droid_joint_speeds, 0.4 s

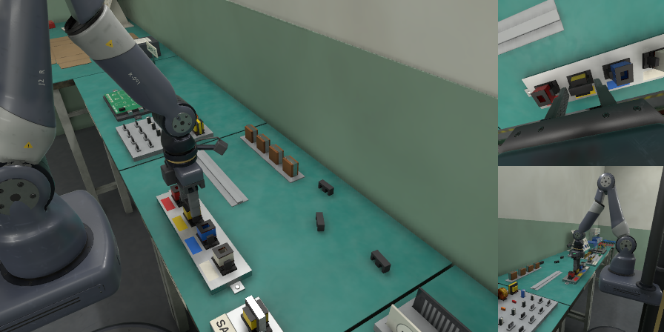R joints -3 30 121 0 29 3, 352 14 62, 0 0 -100, -1 -100 0, 51. Torso joints 508. Base. Camera 170 -627 618, 38 72 -58, 87 -49 -5

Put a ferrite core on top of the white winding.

[0.00, -0.20, -0.02, 0.00, 0.21, 0.00, 0.53, 0.000, 0.000, 0.000, 0.000]
